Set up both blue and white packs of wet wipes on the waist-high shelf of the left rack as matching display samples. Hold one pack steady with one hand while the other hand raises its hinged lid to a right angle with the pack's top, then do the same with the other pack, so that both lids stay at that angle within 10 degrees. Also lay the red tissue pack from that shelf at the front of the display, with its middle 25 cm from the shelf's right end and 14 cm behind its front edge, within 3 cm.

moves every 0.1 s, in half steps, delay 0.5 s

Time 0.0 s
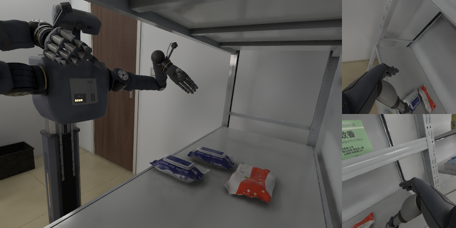C513 R449495370587550498510478403096t515488623i521606624m504606625r487607622l472604602e353500340 L519511481538543418427460445096t515512623i521394624m504394625r487393622l472396602e481522575

hold
Rm500498500
Ri498500500m500481499r500489501l500498501
Ri496500500m500456485r500458494l502476507
Ri495500500m502444462r502436467l506446496
Ri496500500m502457456r503447447l507438468
Rm502480467r502475452l504460454
Rl502486464
Rm500498493
Rm500500495r500500498l501500497
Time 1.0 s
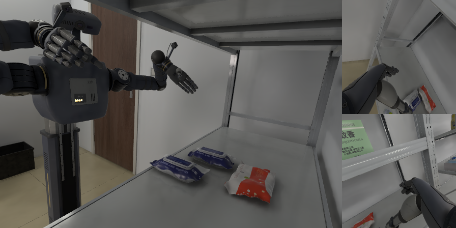C513 R449495370587550498510478403081t515488623i518606624m504563611r488565615l474579609e353500340 L519511481538543418427460445096t515512623i521394624m504394625r487393622l472396602e481522575

Rr500500499l501500498 Lt507496501i500497499m500499500
Rl501500498 Lt537474501i501491496m500491499r500496499
Lt558443487i503475486m500478495r499487495l497496497
Rl500500498 Lt552417467i505469479m500461482r497472485l494491493
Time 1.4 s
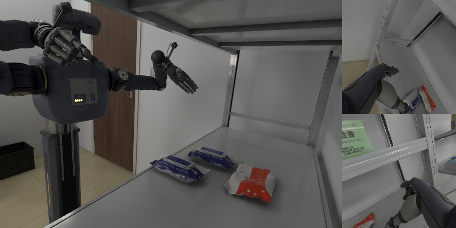C513 R449494370587550498510478403071t515488623i515605624m506543578r490540567l478538564e353500340 L519511481538543418427460445096t515512623i521394624m504394625r487393622l472396602e481522575

Lt513410453i505469475m500464479r495469480l490484486
Lt487436462m500480487l491484485
Rl500501499 Li501497496m501492493r498491492l494492492
Lt488490495i498505505m500501500l497497497
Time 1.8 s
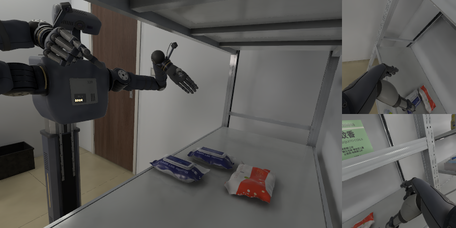C513 R449494370587550498510478403072t515488623i515605624m506543574r490540566l479538562e353500340 L519511481538543418427460445090t550491624i522386621m504384624r487389620l471395602e481522575

Lt495505506i493528522m500522513r501512509l499501500
Lt492521512i491558527m499575515r502551520l502523512
Lt482535511i493577518m501600480r506591497l510563506
Lt470544501i497561506m502578458r507587459l515576477
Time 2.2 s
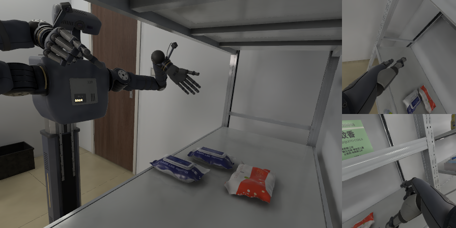C513 R449494370587550498510478403072t515488623i515605624m506544574r490540566l479538560e353500340 L519511481538543418427460445033t564402577i527357598m504351606r483358601l462382591e481522575

Lt471535495m502536459r505551450l512553456
Lt479524493i500511498m501507483r502514467
Lt491511497i500504499m501502493r500501490l503501483
Lt495503495i500504499m500500494r500500494l501500495
